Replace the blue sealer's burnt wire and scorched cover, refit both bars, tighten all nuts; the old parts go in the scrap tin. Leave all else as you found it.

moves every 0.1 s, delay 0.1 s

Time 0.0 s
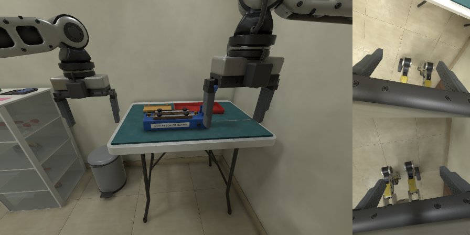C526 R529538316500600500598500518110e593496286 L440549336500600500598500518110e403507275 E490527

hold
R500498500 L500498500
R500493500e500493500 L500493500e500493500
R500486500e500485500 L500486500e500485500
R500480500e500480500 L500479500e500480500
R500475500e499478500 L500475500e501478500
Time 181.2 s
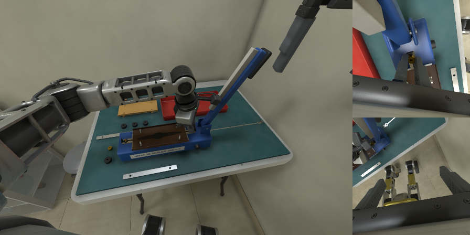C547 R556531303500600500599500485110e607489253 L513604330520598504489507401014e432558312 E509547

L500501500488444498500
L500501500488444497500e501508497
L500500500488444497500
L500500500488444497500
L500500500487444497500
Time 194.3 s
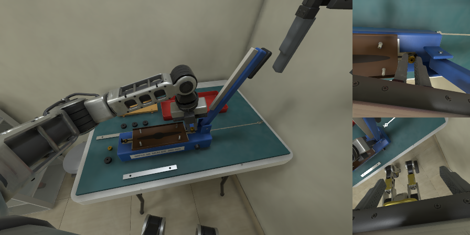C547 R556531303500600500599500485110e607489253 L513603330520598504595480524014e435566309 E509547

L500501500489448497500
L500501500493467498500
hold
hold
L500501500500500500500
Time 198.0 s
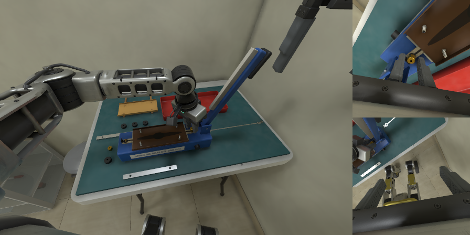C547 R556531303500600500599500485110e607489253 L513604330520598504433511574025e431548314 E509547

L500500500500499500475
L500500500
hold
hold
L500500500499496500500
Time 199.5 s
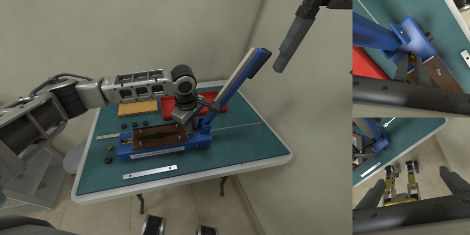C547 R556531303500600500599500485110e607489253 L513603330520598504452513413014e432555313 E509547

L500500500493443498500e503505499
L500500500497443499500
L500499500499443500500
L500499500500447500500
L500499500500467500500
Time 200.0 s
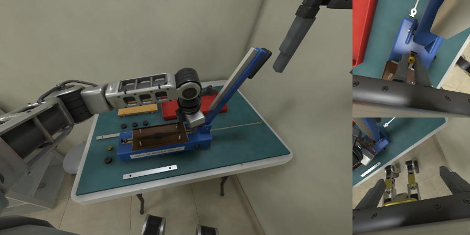C547 R556531303500600500599500485110e607489253 L513603330513598515544508411014e434557312 E509547

L500500500
hold
L500500500500500500500
hold
L500499500
L500494500
L499488501
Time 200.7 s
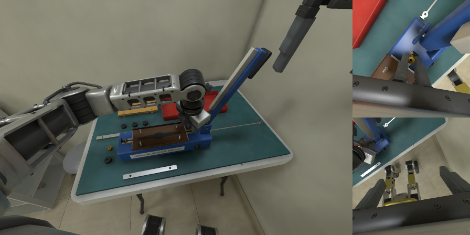C547 R556531303500600500599500485110e607489253 L513602330510598518561508421014e436558312 E509547

L493481505
L484478511
L470486519
L459498526
L455509527
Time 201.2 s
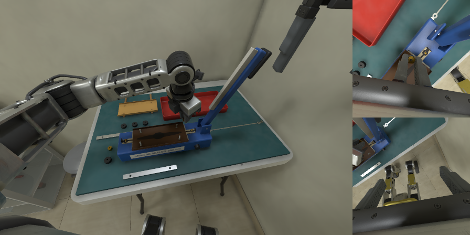C547 R556531303500600500599500485110e607489253 L501595338510598517561508421014e426554312 E509547

L456516525
L457523521e466503486
L458528518e469504485
L463532514e475507485
L472533511
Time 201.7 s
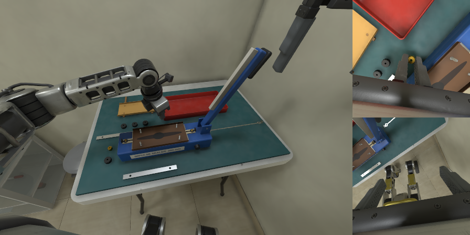C547 R556531303500600500599500485110e607489253 L478608349511598517560507421014e409557304 E509547

L483531507
L493528502
L498522500
L500515500
L500507500
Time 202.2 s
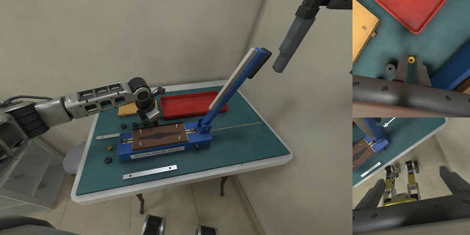C547 R556531303500600500599500485110e607489253 L474622351510598517561508421014e408562301 E509547

L500502500
hold
hold
L500501500500500500511
hold
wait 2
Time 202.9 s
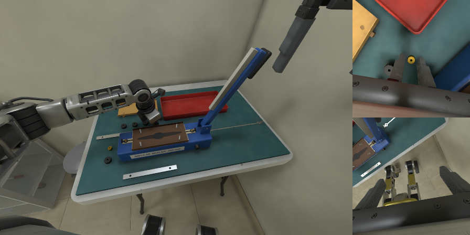C547 R556531303500600500599500485110e607489253 L473622351510598518561508421025e408562301 E509547

L500496500
L500489500
L500488500
hold
L500499500
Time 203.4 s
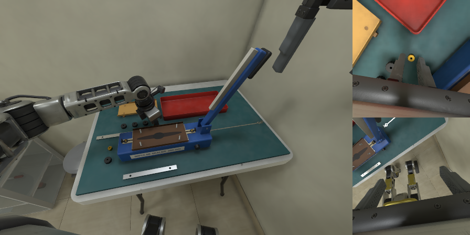C547 R556531303500600500599500485110e607489253 L474618351510598518561508421025e407561302 E509547

hold
hold
L500482500500500499540
L499464499501501499540
L497453493501504496540
L495453484500508493539
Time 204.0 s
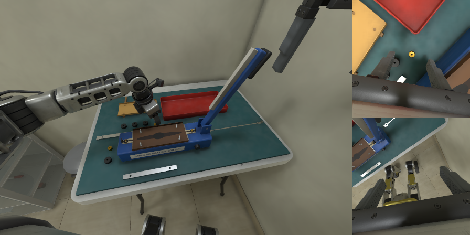C547 R556531303500600500599500485110e607489253 L473606349514597518559507419070e404556301 E509547

L490466468500515491500e466484480
L487482454500521491500
L486493450500522493500
L488499455499520495500
L491502466499515497500
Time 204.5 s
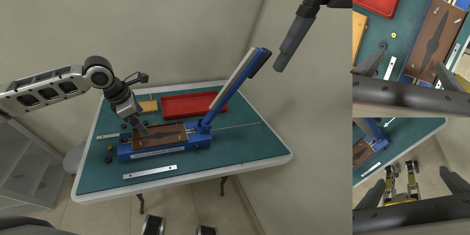C547 R556531303500600500599500485110e607489253 L467595328532594510529501404104e386550287 E509547

L494502477499510499500
L496502487499505500500
L498501495499502500500
L499501499
hold
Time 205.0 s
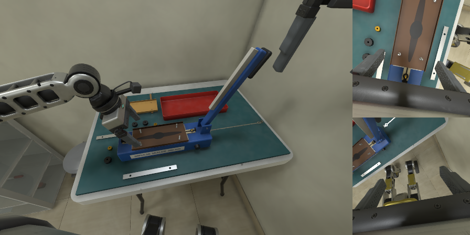C547 R556531303500600500599500485110e607489253 L465596321534594506519500402104e383548283 E509547

hold
hold
Le500496501
Le499489502
Le498484502
Le498483502
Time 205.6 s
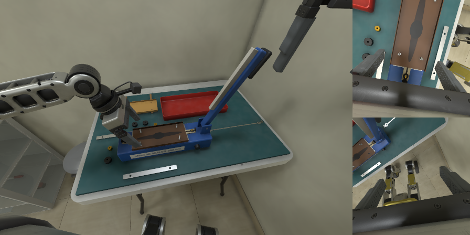C547 R556531303500600500599500485110e607489253 L465596321534594506519500402104e383545284 E509547

Le499485502
Le500487502
Le500487502
Le500486502
Le500485502
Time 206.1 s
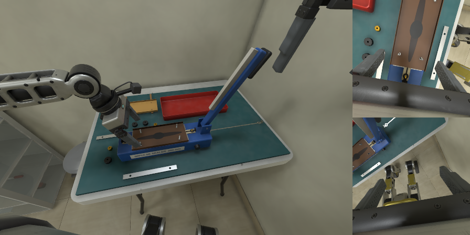C547 R556531303500600500599500485110e607489253 L465596321534594506520500402104e382537285 E509547

hold
hold
hold
hold
L500511500501501500500
L501522499
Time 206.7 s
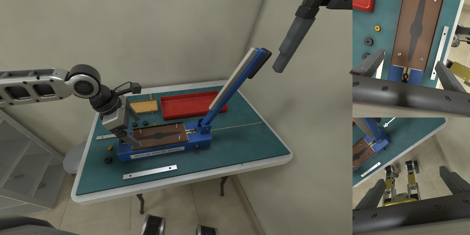C547 R556531303500600500599500485110e607489253 L465596321534594507519500402104e382535285 E509547

L500524499
L500519500
L500511500
hold
hold
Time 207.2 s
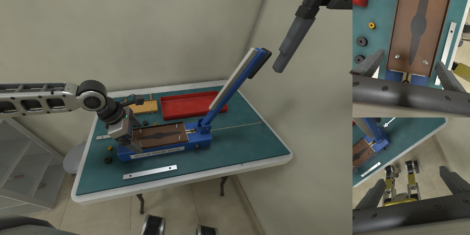C547 R556531303500600500599500485110e607489253 L465606321534594507519500402104e383538286 E509547

hold
L500500500500500500482
hold
hold
hold
L500498500
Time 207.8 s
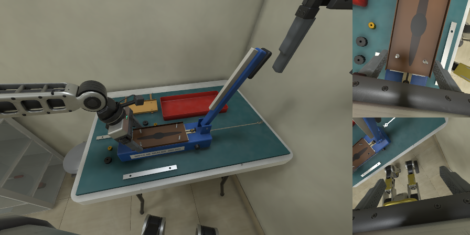C547 R556531303500600500599500485110e607489253 L465606321534594507519500402090e383538286 E509547

L500494500
L500489500
L500485500
L502481506e501490503
L503480516500499500500
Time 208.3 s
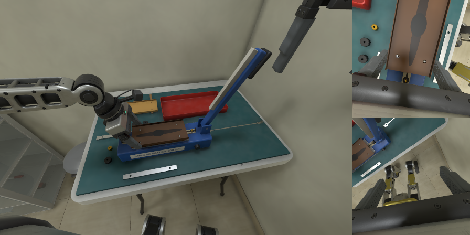C547 R556531303500600500599500485110e607489253 L465599322534594507519500402090e383535286 E509547

L507484530500498500500
L511493543500498500500
L515501550500498500500
L518505551
L521509550
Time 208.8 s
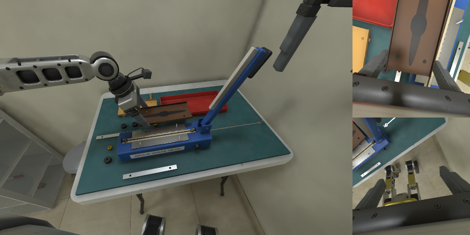C547 R556530303500600500599500485110e607489253 L472596344534594507522500402090e395535299 E509547

L523514548e540506529
L525518545e541508525
L525521543501501500500e545513523
L524523539501502500500e546516519
L521521535e544515514
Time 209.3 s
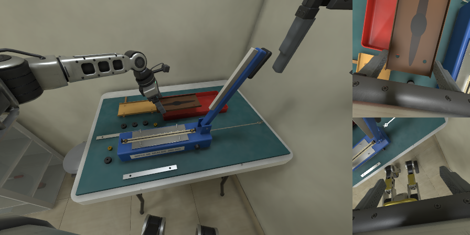C547 R556531303500600500599500485110e607489253 L485606368534594506520499402090e418541312 E509547

L517517528501501500500e539514509
L512513519e530510506
L507509512
L503505506
hold
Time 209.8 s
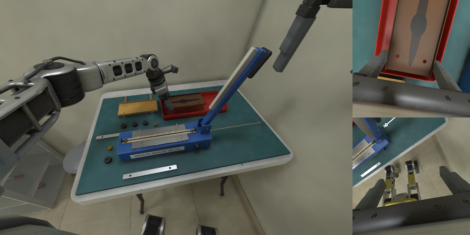C547 R556531303500600500599500485110e607489253 L490612378534594507519500402090e433545315 E509547

hold
hold
L500512501
L500524501
L500526500
L500519500
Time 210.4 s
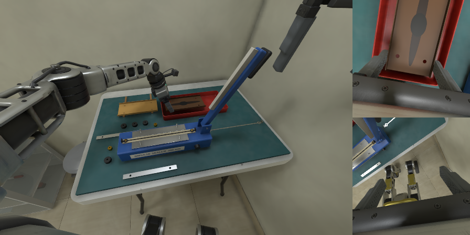C547 R556531303500600500599500485110e607489253 L491618378534594507519500402090e435550315 E509547

L500511500
hold
hold
L500500500500500500510
L500500500500500500509
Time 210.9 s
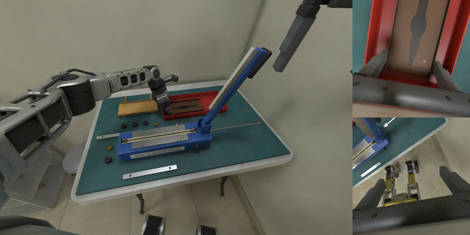C547 R556531303500600500599500485110e607489253 L490622378534594507519500402090e436551314 E509547

hold
hold
L500499500
L500494500
L500488500
L500481500
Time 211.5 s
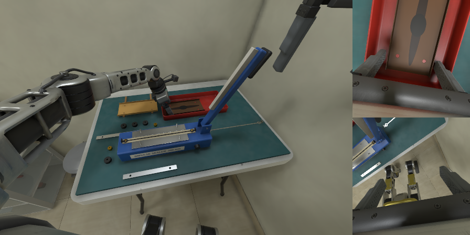C547 R556531303500600500599500485110e607489253 L491620378534594507519500402099e435550315 E509547

L500477500
L500484500
L500494500
hold
hold
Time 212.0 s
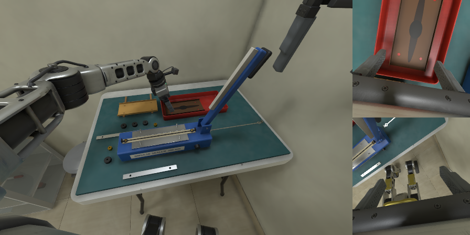C547 R556531303500600500599500485110e607489253 L491613378534594507519500402099e433547315 E509547

L495486492500500500460e484488499
L488473482500500500460e466480496
L479474469500501499460e451482489
L472484458500501498460e445487483
L468487453500500498467
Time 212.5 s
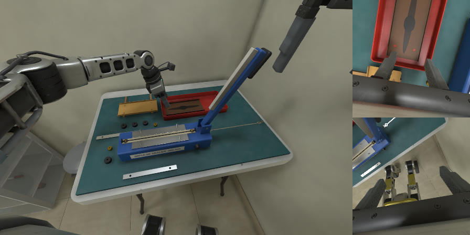C547 R556531303500600500599500485110e607489253 L484604368534594507519501402043e414540310 E509547

L467487451
L467488450500501499500
L467489451500501498500
L466491451
L466493451499500499500
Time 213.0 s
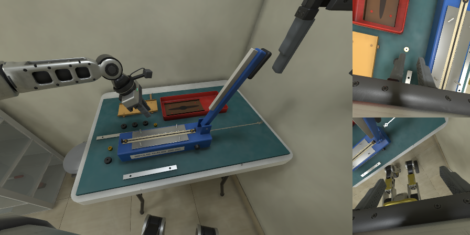C547 R556531303500600500599500485110e607489253 L466598342537592508519501402025e387537291 E509547

L469497454499500499500
L473500459
L479501469
L485502479
L492501488
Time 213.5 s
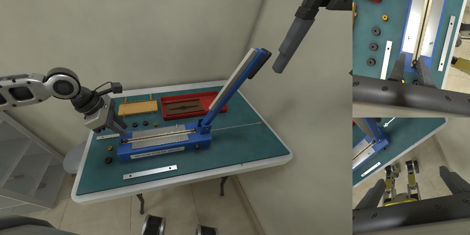C547 R556531303500600500599500485110e607489253 L452597320538592508519501402025e375536270 E509547

L496501495
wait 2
L500500500
hold
L500501500
L500509500
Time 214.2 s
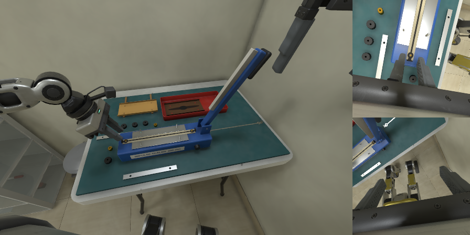C547 R556531303500600500599500485110e607489253 L450597318538592507518500402025e374535269 E509547

L500518500
L500520499
L500517499
L500510500
hold
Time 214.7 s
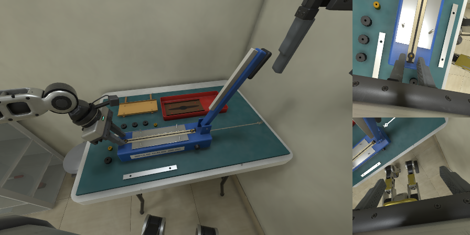C547 R556531303500600500599500485110e607489253 L450605318538592507518500402025e375537270 E509547

hold
L500500500
L500500500500499500475
hold
hold
hold
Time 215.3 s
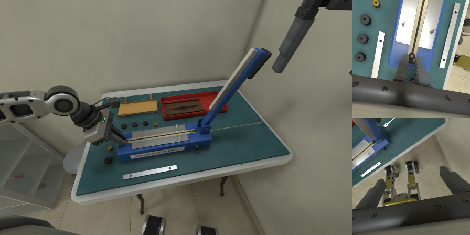C547 R556531303500600500599500485110e607489253 L450606318538592508519500402013e375537270 E509547

hold
L500496500
L500490500
L500484500
L501479501
L504473506500499500500
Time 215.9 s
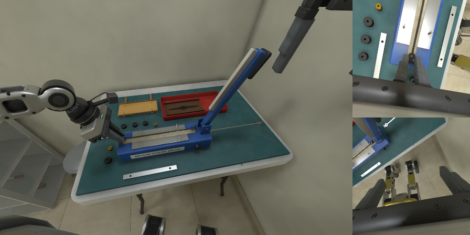C547 R556531303500600500599500485110e607489253 L450599318538592508519500402013e374536269 E509547

L508469514500498500500
L518482529500497500500e513495531
L528500542500496500500e523497545
L533512548e531502549
L534518547e536505547
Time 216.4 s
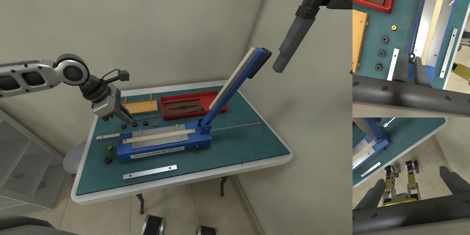C547 R556531303500600500599500485110e607489253 L461593335537592509524500403013e384534286 E509547

L534520545501501500500
L534522544
L534522544501502499500
L534522544500502499500
L531520540500502500500
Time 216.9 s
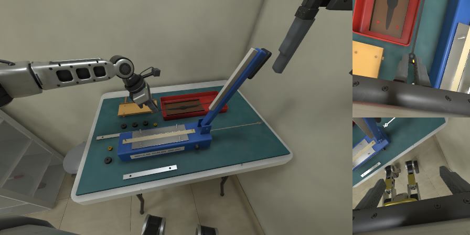C547 R556531303500600500599500485110e607489253 L480605359538592508521499402013e407541307 E509547

L528518535e546512520
L521515527501501500500e536507513
L514511519
L507506511
L503503504
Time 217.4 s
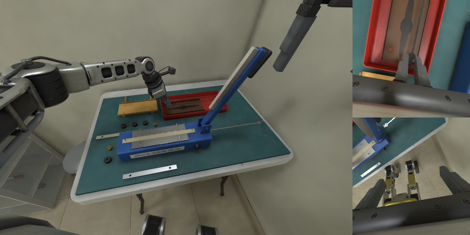C547 R556530303500600500599500485110e606489253 L490610372538592507520500402013e424545314 E509547

hold
hold
L500513500
L500524501
L500526500
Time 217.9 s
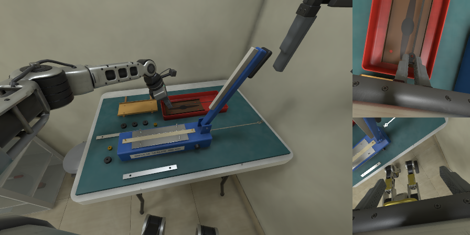C547 R556530303500600500599500485110e607489253 L490616373538592507519500402013e426548314 E509547

L499520500
L500511500
hold
L500501500
hold
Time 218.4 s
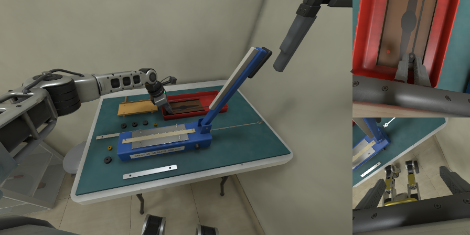C547 R556531303500600500599500485110e607489253 L490621373538592508520500402013e428551313 E509547

L500500500500501500511
hold
hold
hold
L500499500
L500495500
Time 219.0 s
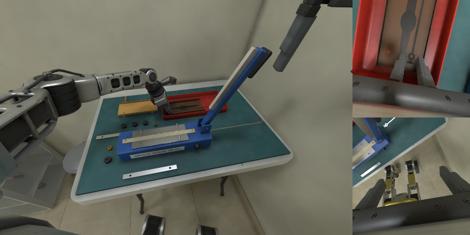C547 R556531303500600500599500485110e607489253 L490621373538592507519500402024e428551313 E509547

L499490500
L500484500
L500481500
L500487500
L500496500
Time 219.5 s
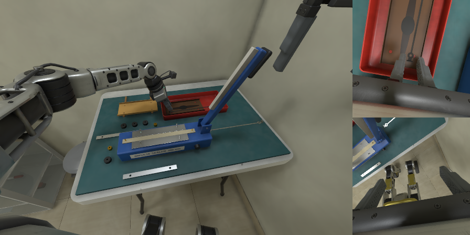C547 R556531303500600500599500485110e607489253 L490614373538592507519500402024e426547313 E509547

hold
hold
L487492502500500502540
L472486504499499505540e488486499
L456491506499499508540e485487498
L446500507498500511540e486492496
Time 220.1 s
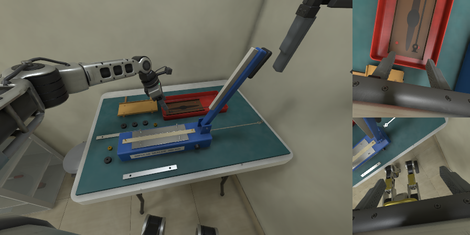C547 R556531303500600500599500485110e607489253 L479611374532595507520501402072e421544313 E509547

L441504508497500511532e488495496
L441504508498500511500e490496498
L446503508498500508500e492498498
L455502507499500505500
L466502505500500503500
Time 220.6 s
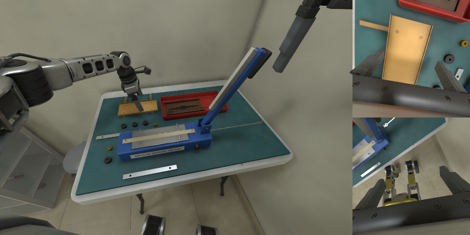C547 R556531303500600500599500485110e607489253 L450612378516599503519500402104e415542311 E509547

L477502503
L488501502
L496500501
L499500500
hold
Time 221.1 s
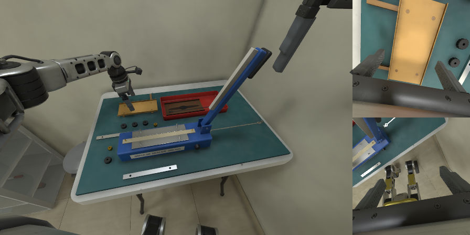C547 R556531303500600500599500485110e607489253 L443613379515599503519500402104e414543310 E509547

hold
hold
R507509507501505500460
R515518515501511500460
R524528522502517500460
R528535527502520499460
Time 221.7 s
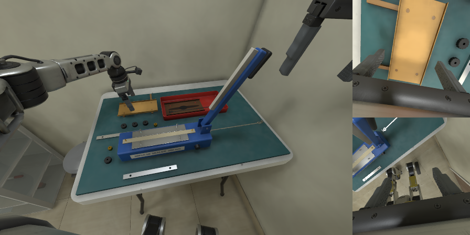C547 R559535306500600501597500477070e608491254 L443613379515599503519500402104e414543310 E509547

R531540528503521498467e507513505
R531541527503521498500e506513505
R530542526503520498500e505514507
R528544526503519498500e503515510
R525544527503519498500e503522515
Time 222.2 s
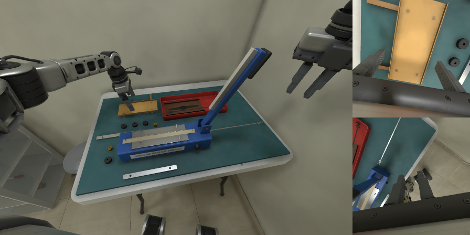C547 R577559322504600505579500439026e612501259 L443613379515599503519501402104e414543310 E509547

R523545527503518498500
R521546528503518498500
R519546529502517497500e494523523
R518546529502517497500e492527525
R518547529502517498500
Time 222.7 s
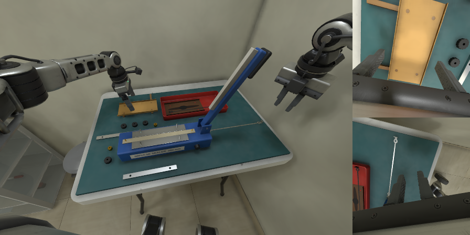C547 R588581336510599506557499418026e611511268 L443613379515599503519501402104e414543310 E509547

R517546530502516499500
R516545530501516499500
R513541527501515499500
R511536523501512499500
R508527518501509500500
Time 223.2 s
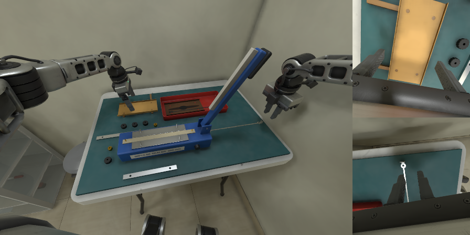C547 R598608352514599503527499404026e599530284 L443613379515599503519501402104e414543310 E509547

R505518513501506500500
R502509507501503500500
R501503503
R500500502500501500500
hold
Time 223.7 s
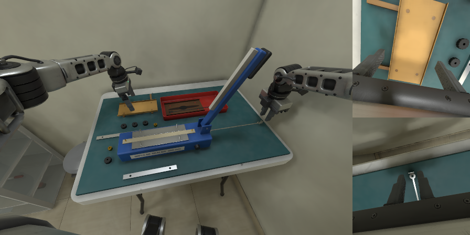C547 R600615357515599503519500402026e594535288 L443613379515599503519501402104e414543310 E509547

hold
hold
R499510499
R498520498500499500500
R498522499
